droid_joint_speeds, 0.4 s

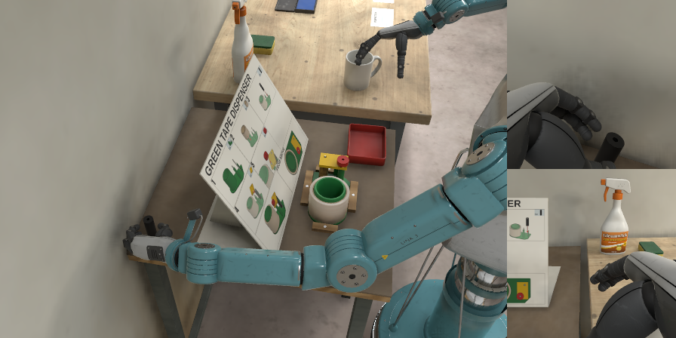R joints 76 70 -70 133 64 -46 81, 447 -145 193, -2 64 -77, 100 3 0, 96, tips 15 -12 123, 23 106 124, 6 106 125. L joints 43 32 16 48 63 -41 16, 666 527 61, 65 -57 -50, -66 -75 0, 38, tips 15 -20 124, 24 -73 125, 6 -73 125. Torso joints 311. Base. Camera 42 945 989, 42 -55 -72, -81 -58 -3

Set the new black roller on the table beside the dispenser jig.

[0.00, 0.00, 0.00, 0.00, 0.00, 0.00, 0.00, 0.00, 0.000, 0.000, 0.000, 0.000, 0.000, 0.000, 0.000, 0.000, 0.000, 0.11, -0.05, -0.05, -0.13, -0.03, 0.07, -0.04, 0.61, 0.000, 0.000, 0.000, 0.000, 0.000, 0.000, 0.000, 0.000, 0.000, 0.000, 0.000, 0.000, 0.000]
